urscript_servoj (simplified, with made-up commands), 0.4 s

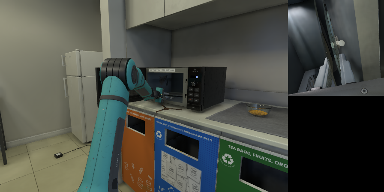R joints -6 23 88 -106 34 25, 1057 -19 971, 88 -45 -16, -15 7 -99, 16. Base. Camera -183 -248 1187, 93 32 -17, 32 -95 -1
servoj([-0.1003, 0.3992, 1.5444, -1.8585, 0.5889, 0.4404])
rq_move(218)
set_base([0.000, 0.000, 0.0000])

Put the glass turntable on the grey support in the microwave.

servoj([-0.1034, 0.3925, 1.5473, -1.8253, 0.5849, 0.4157])
rq_move(176)
set_base([0.000, 0.000, 0.0001])
